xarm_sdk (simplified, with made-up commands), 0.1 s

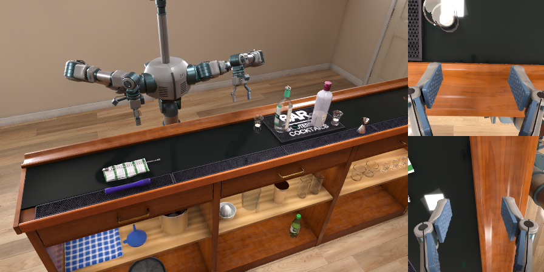R 340 -280 154, 0 0 -100, -99 11 0, 60. L 377 308 151, 48 -4 -88, -8 -100 0, 78. Base. Camera 1667 -485 1045, -73 32 -61, 40 92 0
right.set_servo_cartesian([339.8, -279.6, 153.6, 180.0, 0.0, -96.0])
right.set_gripper_position(534)
left.set_servo_cartesian([377.2, 307.9, 151.0, -180.0, -28.4, -4.4])
left.set_gripper_position(692)
base.move(0.0, 0.0, 0.0)

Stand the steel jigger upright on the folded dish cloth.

right.set_servo_cartesian([339.9, -278.0, 153.9, 180.0, -0.1, -96.0])
left.set_servo_cartesian([377.4, 309.5, 150.5, -180.0, -28.4, -4.4])
base.move(3.5, 60.1, 0.0)
